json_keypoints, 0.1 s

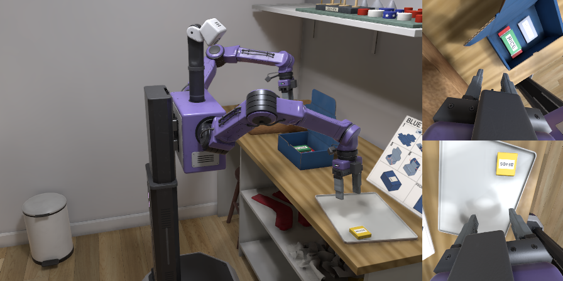R 478 -470 89, 5 -17 -98, -96 -29 0, 71. L 537 197 210, 9 -17 -98, -69 -73 6, 42. Base. Camera -260 -1583 778, 21 91 -37, 97 -23 -1
{"right": {"points": [472.1, -449.5, 207.4, 521.6, -457.2, 89.3, 434.5, -483.4, 89.5]}, "left": {"points": [525.9, 217.6, 327.4, 516.0, 174.3, 211.7, 558.5, 219.2, 207.8]}, "base": [0.0, 0.0, 0.000]}

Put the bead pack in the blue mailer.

{"right": {"points": [465.6, -511.3, 198.9, 513.6, -526.8, 80.9, 423.8, -541.4, 81.4]}, "left": {"points": [526.0, 217.8, 327.3, 516.1, 174.5, 211.6, 558.5, 219.4, 207.8]}, "base": [-0.1, 0.0, 0.000]}
